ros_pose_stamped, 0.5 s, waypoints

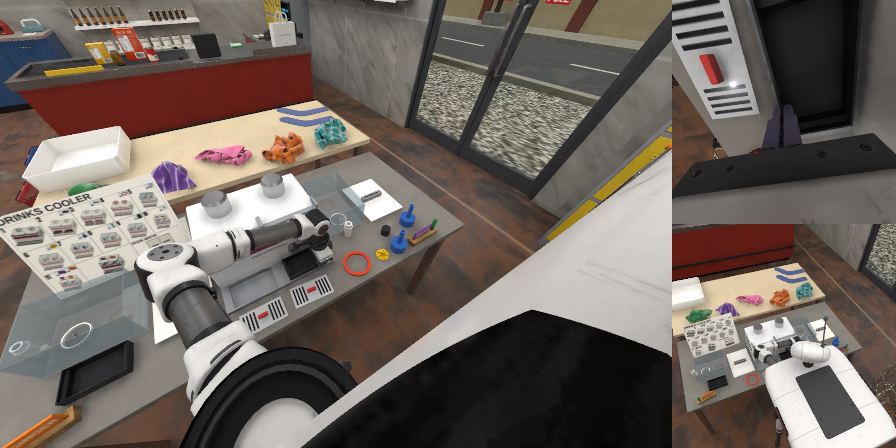R 651 -215 30, 1 1 -100, 100 1 1, 2. Base. Camera 238 -40 743, 58 -34 -74, -51 -86 0
pose: {position: {x: 0.6513, y: -0.2149, z: 0.0296}, orientation: {x: -0.705, y: -0.709, z: -0.004, w: 0.000}}
gripper: {position: 0.0023}
base: {forward: 0.0000, left: 0.0000, turn_left: 0.000}

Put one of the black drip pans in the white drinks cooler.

pose: {position: {x: 0.6513, y: -0.2148, z: 0.0285}, orientation: {x: -0.705, y: -0.709, z: -0.004, w: -0.001}}
gripper: {position: 0.0223}
